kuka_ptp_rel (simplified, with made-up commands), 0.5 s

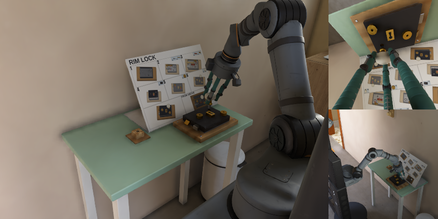R joints 79 -49 29 90 0 49 -79, 534 -363 107, 37 -4 -93, -42 88 -20, 43. Torso joints 632. Base. Camera -94 402 558, 68 -56 -47, -63 -78 1

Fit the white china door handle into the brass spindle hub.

PTP_REL {A1 -0.11, A2 0.15, A3 0.45, A4 0.03, A5 -0.12, A6 -0.28, A7 0.01}
GRIP(32.8)
